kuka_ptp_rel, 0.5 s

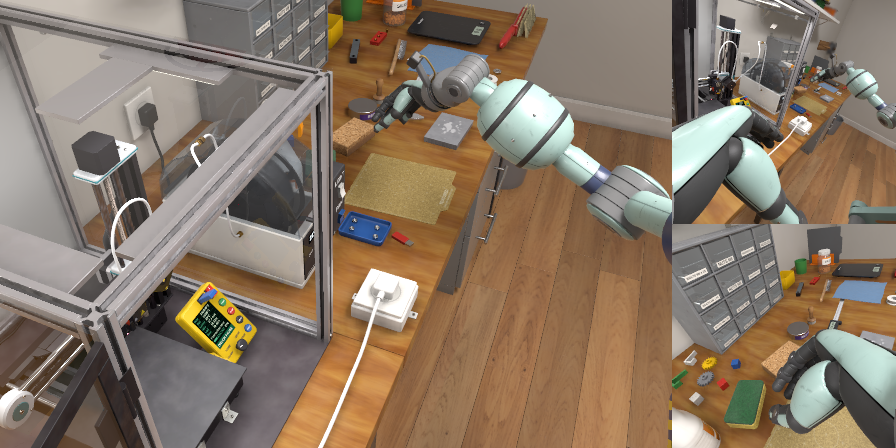R joints 24 53 6 84 34 -70 80, 608 -625 169, 60 27 -75, 27 -95 -12, 14, tips 15 32 124, 24 61 126, 6 62 125, -10 40 66. L joints 20 56 0 132 113 -77 30, 336 169 276, -47 -60 -65, -77 63 -2, 96, tips 15 12 123, 21 -106 124, 4 -106 125, -13 -107 122. Torso joints 389. Camera 283 348 812, 30 -69 -66, -92 -40 0

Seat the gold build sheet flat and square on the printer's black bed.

R: PTP_REL {A1 10.62, A2 -10.11, A3 -13.05, A4 -19.22, A5 -21.61, A6 8.99, A7 4.47}
R: GRIP(14.6)
L: PTP_REL {A1 0.00, A2 0.02, A3 0.04, A4 0.12, A5 0.01, A6 0.03, A7 0.10}
